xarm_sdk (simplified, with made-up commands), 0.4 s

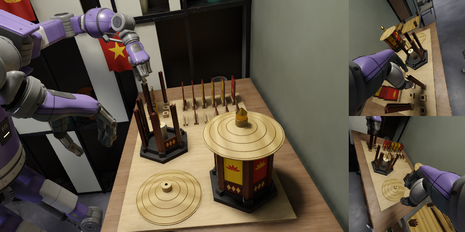R 380 -190 286, 1 0 -100, 77 64 1, 34, tips 15 22 124, 21 72 125, 4 71 125, -12 72 122. L 405 298 192, 0 0 -100, -50 87 0, 19, tips 15 -23 125, 15 -71 125, 6 -43 74, -10 -40 66. Base. Camera 589 -561 564, -8 84 -54, 99 0 -15
right.set_servo_cartesian([379.7, -190.1, 285.6, 179.7, 0.2, 129.9])
right.set_gripper_position(304)
right.move_thumb(14.6, 22.3, 123.9)
right.move_index(20.9, 71.8, 125.2)
right.move_middle(4.1, 71.5, 124.9)
right.move_ring(-12.4, 72.2, 121.7)
left.set_servo_cartesian([405.2, 298.2, 192.4, -179.9, -0.1, -150.3])
left.set_gripper_position(167)
left.move_thumb(14.7, -23.2, 124.6)
left.move_index(15.2, -71.0, 125.2)
left.move_middle(6.2, -43.1, 74.4)
left.move_ring(-9.8, -40.1, 65.8)
base.move(0.0, 0.0, 0.0)

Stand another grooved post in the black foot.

right.set_servo_cartesian([379.7, -190.1, 285.6, 179.7, 0.3, 129.9])
right.set_gripper_position(307)
right.move_thumb(14.6, 22.0, 123.9)
right.move_index(20.9, 71.9, 125.2)
right.move_middle(4.1, 71.8, 124.7)
right.move_ring(-12.4, 72.0, 121.7)
left.set_servo_cartesian([406.0, 297.9, 177.1, -180.0, -0.1, -150.3])
left.set_gripper_position(111)
left.move_thumb(14.7, -28.7, 124.6)
left.move_index(15.2, -67.0, 125.2)
left.move_middle(6.1, -43.2, 74.6)
left.move_ring(-9.9, -40.1, 65.9)
base.move(0.1, 0.1, 0.0)
